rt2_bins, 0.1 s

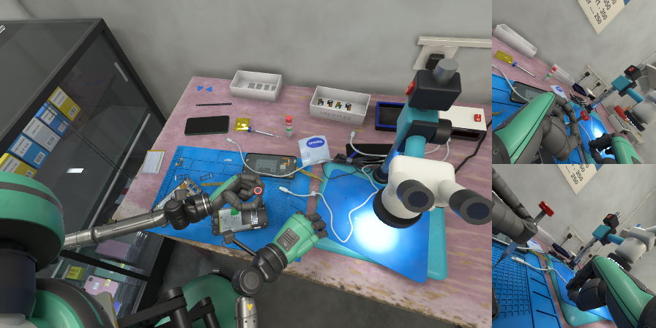R 514 85 49, 61 10 -79, 76 24 61, 0, tips 13 39 123, 22 48 125, 4 50 125, -12 51 122, -28 53 109. L 447 186 94, 69 -71 -13, -72 -70 0, 0, tips 17 -37 106, 19 -53 108, 6 -46 62, -10 -43 56, -22 -42 51. Camera 362 -77 694, 13 52 -84, 88 -45 -15

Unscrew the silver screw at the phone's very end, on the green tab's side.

0 128 128 128 128 128 128 254 128 128 128 128 128 128 128 128 128 128 128 128 128 128 128 127 127 128 128 128 114 253 128 128 128 128 128 128 128 128 128 128 128 128 128 128 128
